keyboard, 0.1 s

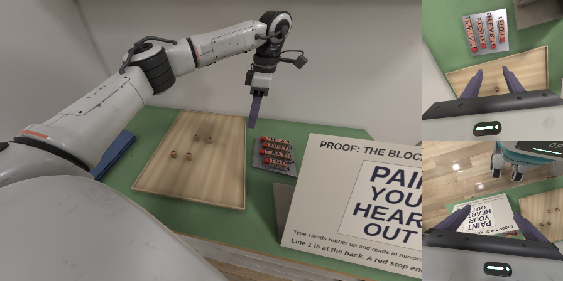R 273 84 62, 0 100 0, -83 0 56, 128. L 149 292 433, 1 100 0, -31 0 -95, 59. Base. Head 34 43. Camera 462, 0 68 74, 100 0 0

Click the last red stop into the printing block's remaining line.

-
